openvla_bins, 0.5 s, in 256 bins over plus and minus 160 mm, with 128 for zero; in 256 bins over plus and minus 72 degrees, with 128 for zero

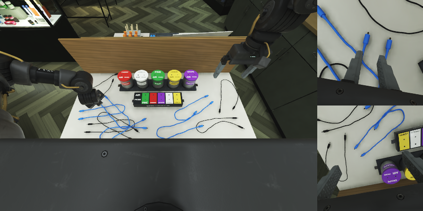R 301 -130 444, 0 46 89, -100 0 0, 110. L -406 -32 709, -33 5 94, 64 -72 27, 27. Base. Head 0 63. Camera 708, 0 -46 -89

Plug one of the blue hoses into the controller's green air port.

128 128 128 128 128 128 255 114 133 158 125 124 136 63 128 128 128 128 128
